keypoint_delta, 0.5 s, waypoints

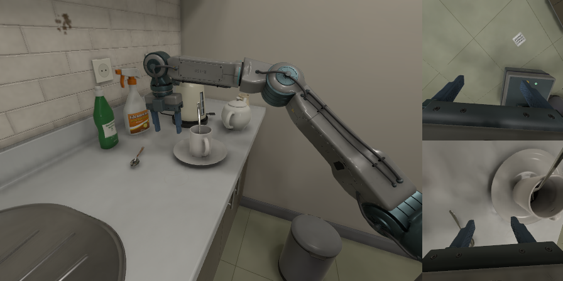R -133 301 628, 9 100 -1, 96 -9 -27, 70. L 345 478 -382, 0 100 0, -39 0 92, 110. Camera 1274, 2 48 88, 100 -5 0

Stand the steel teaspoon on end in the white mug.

R440573526448479451433494413 L500500500
